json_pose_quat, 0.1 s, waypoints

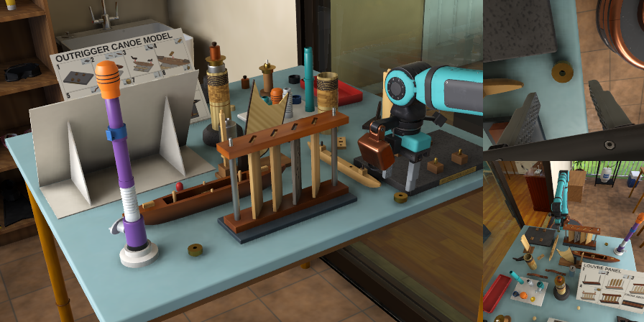R 452 191 63, 4 6 -100, -92 -39 -6, 60. Camera -693 697 724, 89 -12 -44, -17 -98 -7
{"arm": {"position": [0.452, 0.191, 0.063], "rotation": [0.038, -0.835, 0.549, 0.001], "gripper": 0.060}}

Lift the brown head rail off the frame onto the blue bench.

{"arm": {"position": [0.427, 0.216, 0.125], "rotation": [0.160, -0.822, 0.546, 0.014], "gripper": 0.068}}
